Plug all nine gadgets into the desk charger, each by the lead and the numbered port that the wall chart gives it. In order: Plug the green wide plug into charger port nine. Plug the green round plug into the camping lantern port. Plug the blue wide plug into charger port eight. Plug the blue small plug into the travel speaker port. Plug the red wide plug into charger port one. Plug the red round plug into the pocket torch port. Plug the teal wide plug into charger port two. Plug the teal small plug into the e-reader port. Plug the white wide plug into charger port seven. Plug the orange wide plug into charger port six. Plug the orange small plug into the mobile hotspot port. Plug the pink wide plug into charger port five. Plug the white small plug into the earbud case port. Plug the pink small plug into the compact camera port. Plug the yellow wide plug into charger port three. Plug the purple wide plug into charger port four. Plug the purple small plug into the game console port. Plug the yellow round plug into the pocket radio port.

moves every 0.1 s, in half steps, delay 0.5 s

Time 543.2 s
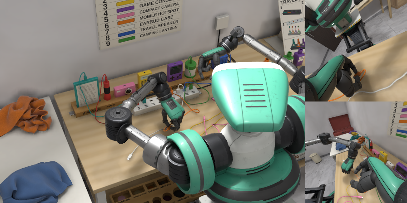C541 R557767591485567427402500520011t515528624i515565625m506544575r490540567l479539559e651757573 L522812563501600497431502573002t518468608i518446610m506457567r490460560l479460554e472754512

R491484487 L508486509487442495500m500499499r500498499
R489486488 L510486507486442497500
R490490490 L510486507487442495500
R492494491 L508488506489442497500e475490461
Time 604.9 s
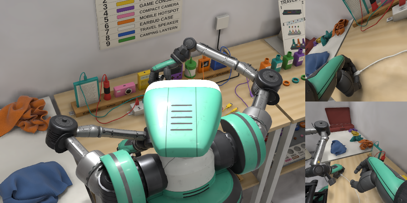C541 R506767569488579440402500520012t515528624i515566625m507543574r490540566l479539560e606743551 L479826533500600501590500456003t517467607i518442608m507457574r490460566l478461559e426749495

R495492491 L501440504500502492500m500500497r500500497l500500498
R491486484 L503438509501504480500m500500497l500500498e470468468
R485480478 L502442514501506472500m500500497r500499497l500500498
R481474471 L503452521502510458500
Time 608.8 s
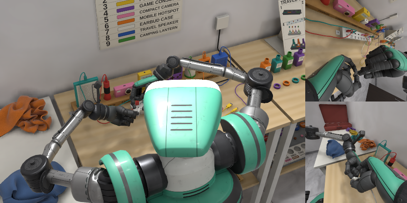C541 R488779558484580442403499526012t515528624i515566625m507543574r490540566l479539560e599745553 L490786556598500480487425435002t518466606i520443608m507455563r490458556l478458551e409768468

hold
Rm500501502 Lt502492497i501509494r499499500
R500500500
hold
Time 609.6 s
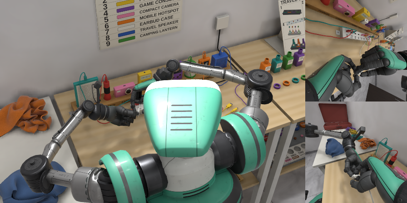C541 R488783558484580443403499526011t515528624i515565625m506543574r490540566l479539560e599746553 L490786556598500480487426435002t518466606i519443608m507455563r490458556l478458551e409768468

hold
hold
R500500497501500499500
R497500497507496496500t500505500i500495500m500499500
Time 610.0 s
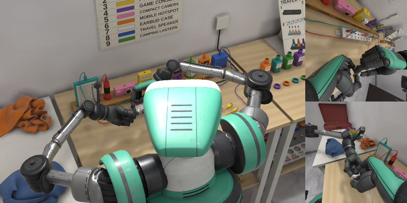C541 R488783558484580442403499526012t515528624i515565625m506544574r490540566l479539560e599746553 L490786556598500480487426435002t518466606i519443608m507455563r490457556l478458551e409768468

R496498496513494496500m500499500
R497498497510494496500i500495500m500500501
R499498499504498499500t500504500i501495500m500501501
R500500500t500504500i501495500
Rt500504500i501495500
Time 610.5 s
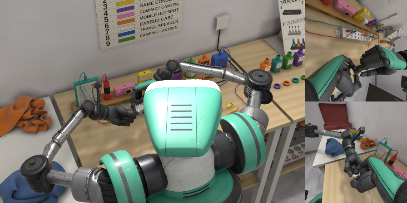C541 R488783558484580443403499526012t515528624i515565625m506544574r490540566l479539560e599746553 L490786556598500480487426435002t518466606i519443608m507455563r490457556l478458551e409768468

Rt500504500i500494500
Rt500501500i500498500
Rt500506498i501493497m500500499r500500499l500500499
Rt501511497i502488496m500500497r500500497l500500497
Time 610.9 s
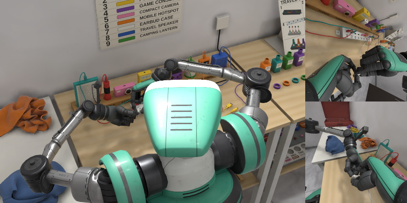C541 R488782558488584447403500522003t515533624i516559626m506543574r490540566l479539560e598745554 L490786556598500480487426434002t518466606i519443607m507455563r490457556l478458551e409768468

Rt501513496i502487495
Ri502487496m500500497r500500497l501500497
Rm500500497r500500497
Rm500500497r500500497l501501498
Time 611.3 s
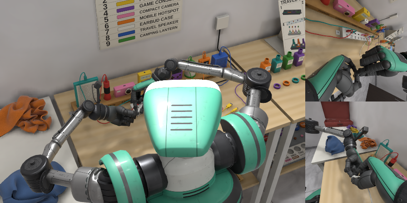C541 R488782558487584447403500523000t515536625i516556627m506544575r490540566l479539560e598745554 L490786556598500480487426435002t518466607i519443607m507455563r490457556l478458551e409768468

Rm500500497r500500497l500500498 Lt501493497i501507496
Lt500497499i500503499
Rm500500497r500501497l500500498 Lt500501500i500499500
hold
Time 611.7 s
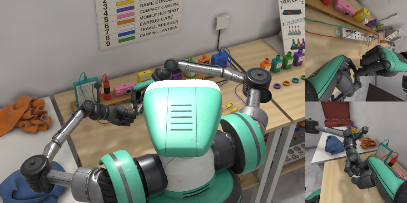C541 R488783558487584447403500523000t515537624i516555626m506544571r490540562l479539556e598745554 L490786556598500480487426435002t519466607i519443607m507455563r490457556l478458551e409768468

Rm500500497l500501498 Lt500502500i500498500
Lt500503500i500498499
Rm500501498r499501499l500501499 Lt500505500i499494499m500500501r500500501l500500501
Lt500503500i499495500m500501505r500501502l500502504
Lt499501500i499496501m500502507r500502506l500501503
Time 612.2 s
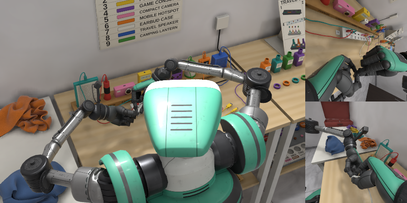C541 R488783558487584447403500523000t515537624i516555626m506544567r490540559l479539554e598745554 L490786556598500480487426435003t518467607i519442608m507455563r490457556l478458551e409768468

Rm500500499r500501499l500501499 Lm500501507r500501504l501502505
Lm500500506l501500503
Lr500500502l500500503
Ll500500502
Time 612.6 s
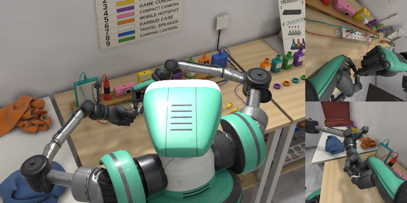C541 R488783558487584447403500523000t515537625i516555626m506544564r490541557l479541552e598745554 L490786556598500480487426435008t518470607i519439607m507455563r490457556l478458551e409768468

Lm500500501r500500502
Lr500500502l501500501
L497500497r500500502l501500501
L496504496
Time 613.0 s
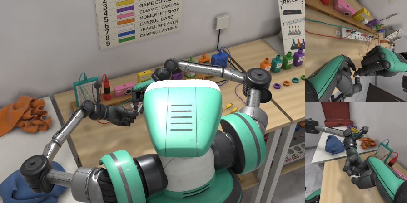C541 R488783558487584447403500523000t515537625i516555626m506545563r490542556l478542551e598745554 L490786556598500480487426435010t518472607i518435608m507457572r490459561l478460556e409768468

L489508491r500501501l500501501
R500500500 L482512489r500501501
R504500510503504497500 L466514490
R509500524506508495500 L454514491
R519498547512516492500 L444510495504502502500
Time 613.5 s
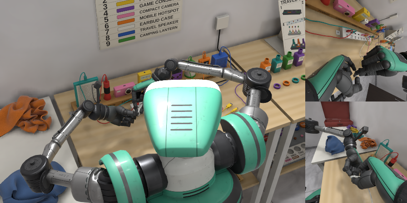C541 R488783558487584447403500523000t515537625i516555626m506545563r490542556l478542551e598745554 L490786556598500480487426435011t517472607i518435608m507457574r490459565l479460559e409768468

R529500569517524486500 L446508498507504504500
R536498589522532482500e514468492 L460502501512506510500
R542500603526538478500e507462493 L480496502519510515500
R544500612528540477500e503466494 L501488501528514521500
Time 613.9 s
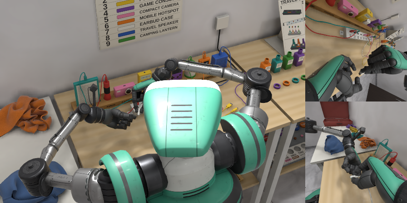C541 R488783559487585448403500524000t515537625i516555626m506545563r490542556l478542551e598745554 L485788554598500480487426435011t517472607i518435608m507457574r490460566l478461560e408768465

R544500612528540477500e493468498 L520486501532516522500
R541502612528540477500 L528486501533518524500e498484513
R541500612529540478500 L530484500534518525500
R541502612529540476500 L528484498534516525500
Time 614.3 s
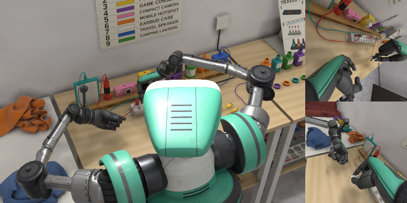C541 R494783575488591461409506542000t515537625i516555626m506545563r490542556l478542551e600741553 L476790554597506478488429430011t517472607i518435608m507457574r490460566l478461560e407768462

R541502612529540476500 L530484497534516525500
R536504609528538477500 L530484497534516525500
R529506607526534481500 L531484498536518524500
R518512598520528484500e436500513 L531484498535518522500
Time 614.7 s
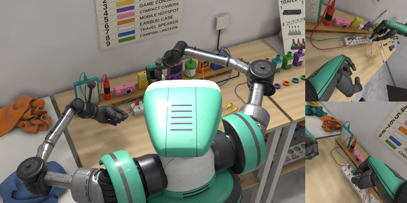C541 R503784599495598481426509567000t515537625i516555626m506545563r490542556l478542551e599735552 L479788553592527470489445417011t517472607i518435608m507457574r490460566l478461560e407766464

R505516588516520488500e427502513 L531484495533516524500
R492524570510512493500 L530484497534516525500
R485530555 L530486494534516525500
R485534536 L528488495530516521500
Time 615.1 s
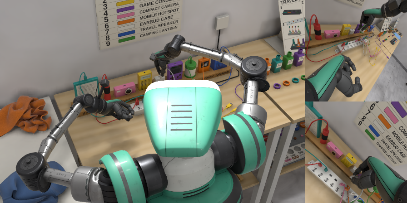C541 R512785622508600499448505585000t515537625i516555626m506545563r490542556l478542551e593732554 L485786553581550470487465407011t517472607i518435608m507457574r490460566l478461560e407763466

R488532522 L524488497526514519500
R491524511 L518490499519510515500
R496516504 L513492496514506509500
R497508500 L506496497507502504500e499490501
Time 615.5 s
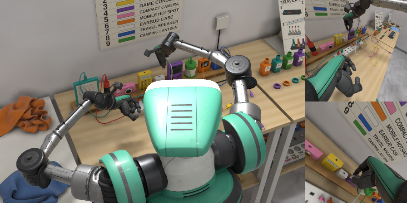C541 R513789639515599507459500591000t515537625i516555626m506545563r490542556l478542551e579732556 L490784553567570475480485403011t517472607i518435608m507457574r490460566l478461560e407760468

hold
L500500500
hold
R500500497
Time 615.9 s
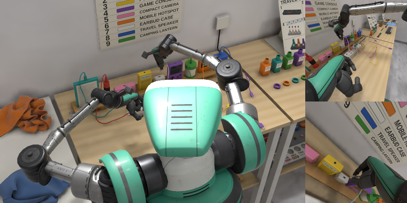C541 R511794644515599507459500591000t515537625i516555626m506545563r490542556l478542551e572737557 L494782552556581483472498404011t517472607i518435608m507457574r490460566l478461560e408758471

R496506496503502497500
R493514496507506496500
R492518494507504496500
R494518497
R499516499
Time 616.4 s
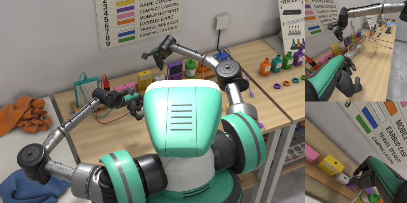C541 R510795644515599507459500591000t515537625i516555626m506545563r490542556l478542551e572738557 L495782552555582484472500404011t517472607i518435608m507457574r490460566l478461560e408757471

R500512500
R500506500
hold
hold
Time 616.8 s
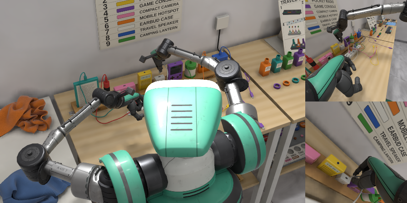C541 R509797643517598510461497592000t515537625i516555626m506545563r490542556l478542551e572738557 L495782552555582484472500404011t517472607i518435608m507457574r490460566l478461560e408757471

hold
hold
R501502499500502500500t502514496i502486495r500501500
R501506499500504500500t503515495i503485494
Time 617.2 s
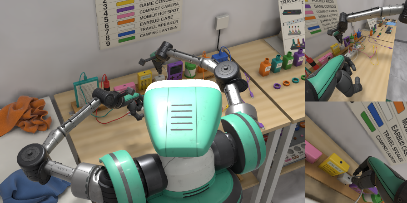C541 R509800643518598511461497592000t515537625i516555626m506545563r490542556l478542551e571740557 L495782552555582484472500404011t517472607i518435608m507457574r490460566l478461560e408757471

R501508499500504500500
R501508501501504499500
R500508500501504499500t502515495
R500508500
R500508497500502500500
R501510499
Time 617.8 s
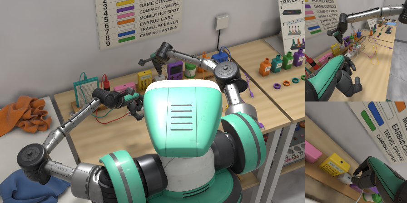C541 R509801643518598510463497593000t515537625i517555626m506545563r490543556l478542551e571740557 L495782552555582484472500404011t517472607i518435608m507457574r490460566l478461560e408757471

R500510500
hold
hold
hold
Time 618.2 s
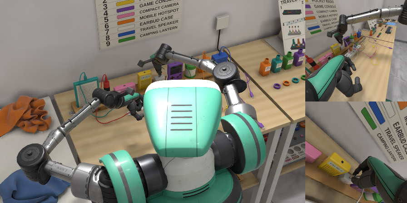C541 R509802643518598511465497593000t515538625i517555626m506545563r490543556l478542551e570740557 L495782552555582484472500404011t517472607i518435608m507457574r490460566l478461560e408757471

hold
R501510499501502499500t505521492i503478491
R501512499503504497500t505524490i503476489
R500514500501506499500
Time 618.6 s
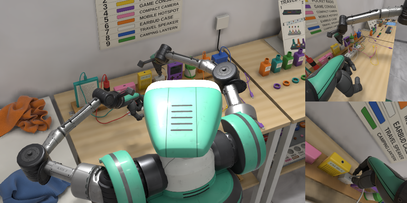C541 R509803643518598511465496594000t515538625i517555626m506545563r490543556l478542551e570741557 L495782552555582484472500404011t517472607i518435608m507457574r490460566l478461560e408757471

R500516500499508499500
R500518500499508499500
hold
R501518499
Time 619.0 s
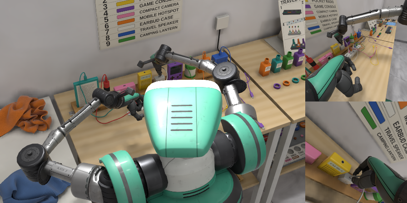C541 R509803643519598512466495594000t515538624i516555626m506545563r490543556l478542551e570741557 L495782552555582484472500404011t517472607i518435608m507457574r490460566l478461560e408757471

hold
hold
R501510499
R501502499t507523491
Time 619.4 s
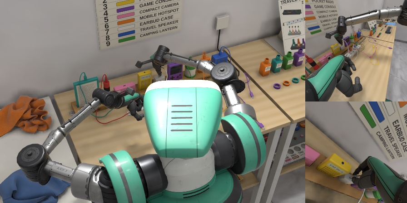C541 R509803643520597511471495595000t514539624i517555626m506545563r490543556l478542551e568741557 L495782552555582484472500404011t517472607i518435608m507457574r490460566l478461560e408757471

R500494500e499490499
R501490499499498501500
R503488497500490500500
R503492497500484500500
R501496499500488500500
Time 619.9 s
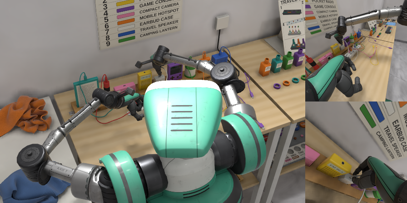C541 R509803643520597511471495595000t514539624i517555626m506545563r490543556l478542551e568741557 L495782552555582484472500404011t517472607i518435608m507457574r490460566l478461560e408757471

R500502497
R500504500
R500506500
R500506500
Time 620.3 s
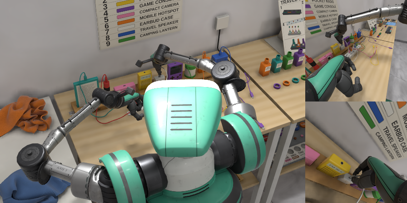C541 R509802643520597511468496595000t515538624i517555626m506545563r490543556l478542551e570739557 L495782552555582484472500404011t517472607i518435608m507457574r490460566l478461560e408757471

R500506500
R500508500
R501510499
R501514499
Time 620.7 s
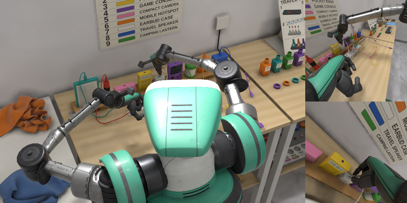C541 R510802642519597512463496593000t516538625i517555626m506545563r490543556l478542551e571739557 L495782552555582484472500404011t517472607i518435608m507457574r490460566l478461560e408757471

R501516499
R501516499
R501518499
hold
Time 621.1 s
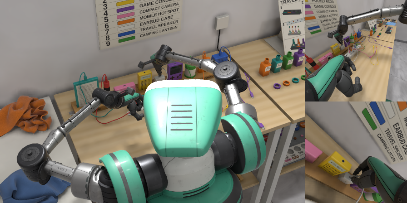C541 R509803643519597512463495593000t516538624i517555626m506545563r490543556l478542551e571740557 L495782552555582484472500404011t517472607i518435608m507457574r490460566l478461560e408757471

hold
hold
hold
hold
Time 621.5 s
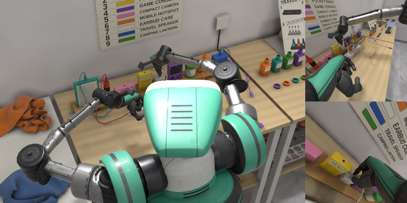C541 R509803643519597513463495593000t515539624i517555626m506545563r490543556l478542551e571740557 L495782552555582484472500404011t517472607i518435608m507457574r490460566l478461560e408757471

R501518499497504500500t507527488i505472486
R500520500497508500500t507528487i505471485
R500522500
R501524499
R503524500
R503528500
R503528500
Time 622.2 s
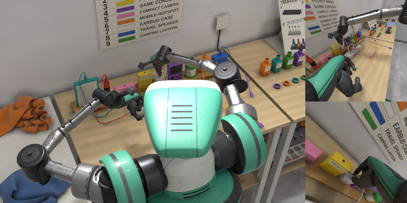C541 R509803643519597513464495593000t515539624i517555626m506545563r490543556l478542551e571740557 L495782552555582484472500404011t517472607i518435608m507457574r490460566l478461560e408757471

R501526501
R503526500
Rt503528487i506470485
hold
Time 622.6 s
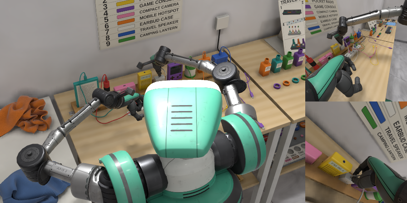C541 R509804643519597512466495594000t515539624i516555626m506545563r490543556l478542551e570741557 L495782552555582484472500404011t517472607i518435608m507457574r490460566l478461560e408757471

hold
hold
R503512500t502514495i503484494
R503502500t501500500i500499500
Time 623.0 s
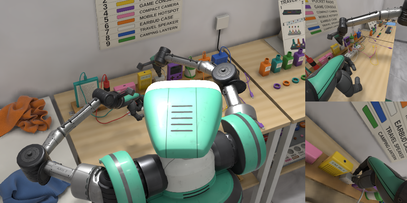C541 R509805643519597512466494594000t515539624i516555626m506545563r490543556l478542551e570741557 L495782551555582484472500404011t517472607i518435608m507457574r490460566l478461560e408757471

R503502500t500499500i500501500
R503500500t500499500i500501500
R503494500t500499499i500502499
R501484499t500498499i500502499
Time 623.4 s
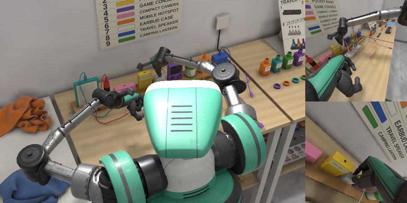C541 R509805643519597512466494594000t514539624i516555626m506545563r490543556l478542551e570741557 L495782552555582484472500404011t517472607i518435608m507457574r490460566l478461560e408757471

R500472500t500492500i498508499m500499504r500498503l500499503
R499466499t501491500i499508499r500497504e499480499
R500464500t500494501m500499508r500498506l501498506
R499468499t501498500i500502500m500500505l500499503
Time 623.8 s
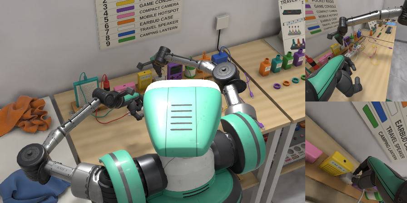C541 R509805643519597511466496594000t514537625i516557627m506545563r490543556l478542551e570741557 L495782552555582484472500404011t517472607i518435608m507457574r490460566l478461560e408757471

R501482499m500501504l500500503
Ri500499500m500500502r500500502l500500502
Rm500500502r500500502
Ri500499500m500500502r500500502
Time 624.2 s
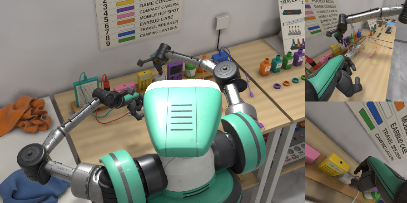C541 R510800643519598511467496594009t514530624i515564625m506544566r490541559l478541553e570739557 L495782552555582484472500404011t517472607i518435608m507457574r490460566l478461560e408757471

Rm500500502r500500502l501500501
hold
R502494493
R506488483l500499501
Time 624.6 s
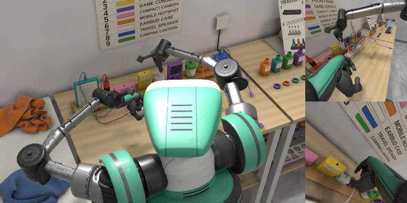C541 R510796643519598511467496594012t515528624i515566625m506544572r490540563l478540558e571737557 L495782552555582484472500404011t517472607i518435608m507457574r490460566l478461560e408757471

R515476467
R520466446499500501500
R527458423497498506500e578460487
R528456403494496508500e594462478
R528460389490496512500e597476472
R524464382488494517500e596484468
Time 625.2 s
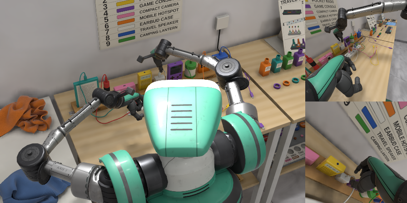C541 R510795641519597511466496594011t515528624i515566625m506544574r490540566l479539559e573736557 L495782552555582484472500404011t517472607i518435608m507457574r490460566l478461560e408757471

R521474385488494517500
R516476397487494515500
R514484418488494511500
R508488444491496508500
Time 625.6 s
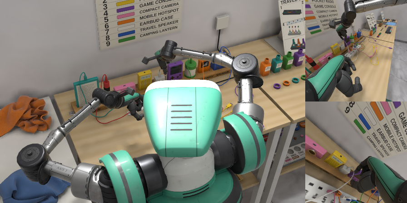C541 R515787627516598510465496594012t515528624i515566625m506544574r490540566l479539560e588729554 L495782552555582484472500404011t517472607i518435608m507457574r490460566l478461560e408757471

R505494468494498505500
R501496486
hold
hold
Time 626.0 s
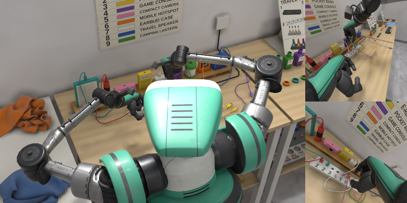C541 R519781604504600504462498592012t515528624i515566625m506544574r490540566l479539560e606727548 L495782552555582484472500404011t517472607i518435608m507457574r490460566l478461560e408757471

hold
B500497500
R501500499 B500489500
B500477500
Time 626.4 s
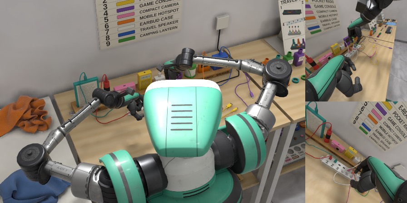C541 R520779596500600501460499592012t515528624i515566625m506544574r490540566l479539560e611728545 L495782552555582484472500404011t517472607i518435608m507457574r490460566l478461560e408757471

B500465500
R510502505 B500454500
B500446500
B500441500
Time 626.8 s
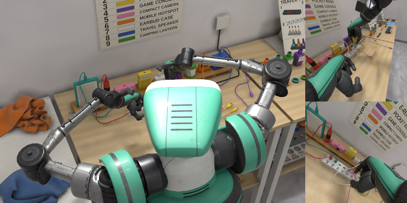C541 R520779596500600500460500592012t515528624i515566625m506544574r490540566l479539560e611728545 L495782552555582484472500404011t517472607i518435608m507457574r490460566l478461560e408757471

B500440500
B499441500
B499445500
B500451500
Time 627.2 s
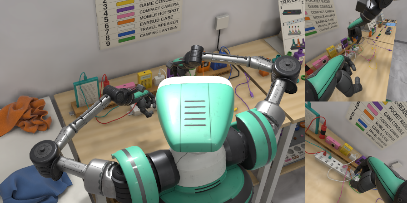C541 R531779601500600500460500592012t515528624i515566625m506544574r490540566l479539560e623728551 L506782557555582484472500404011t517472607i518435608m507457574r490460566l478461560e420757476

B500460500
B500472500
B500485500
hold
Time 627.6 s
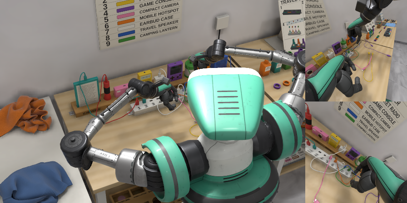C541 R554780611500600500460500592012t515528624i515566625m506544574r490540566l479539560e645728560 L529782567555582484472500404011t517472607i518435608m507457574r490460566l478461560e442757485

hold
hold
hold
hold
